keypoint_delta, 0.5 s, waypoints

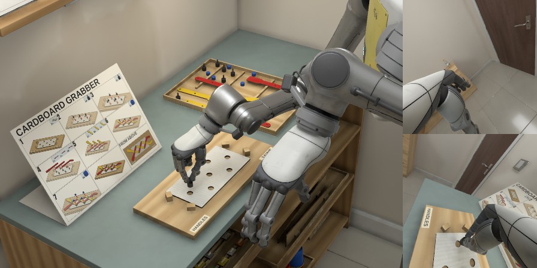R -72 1082 1326, -5 100 -1, -93 -6 -37, 0, tips 17 42 134, 18 58 136, 7 49 68, -11 46 60. L 94 680 741, 0 100 1, 72 -1 70, 104, tips 9 10 133, 25 -112 135, 6 -113 135, -11 -113 131. Base. Camera 1159, -2 58 82, 100 4 0

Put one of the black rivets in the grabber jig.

R500512499499500498499499498t501511496i502488496m500500500r501500500 L502499501498502499498500500 B500500500
